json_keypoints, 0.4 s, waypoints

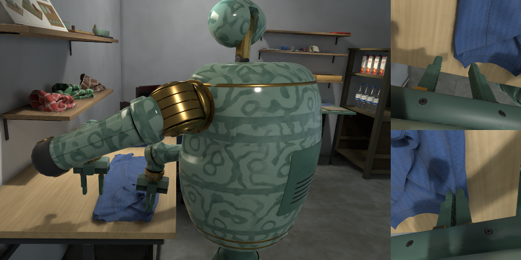R 358 53 833, 8 9 -99, -70 -70 -12, 4. L 479 205 907, 0 0 -100, -70 -71 0, 44. Base. Camera -397 689 1397, 63 -73 -26, -75 -66 5
{"right": {"points": [348.2, 42.2, 951.9, 366.4, 61.2, 834.3, 349.8, 44.6, 831.4]}, "left": {"points": [478.8, 205.1, 1027.1, 456.6, 182.2, 907.1, 501.3, 227.6, 907.1]}, "base": [0.0, 0.0, 0.000]}

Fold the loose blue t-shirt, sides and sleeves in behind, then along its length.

{"right": {"points": [324.1, 19.6, 949.1, 353.2, 49.3, 835.9, 336.2, 32.5, 829.8]}, "left": {"points": [477.6, 198.1, 992.1, 454.7, 173.7, 872.0, 502.4, 222.0, 872.2]}, "base": [-0.1, 0.3, -0.001]}
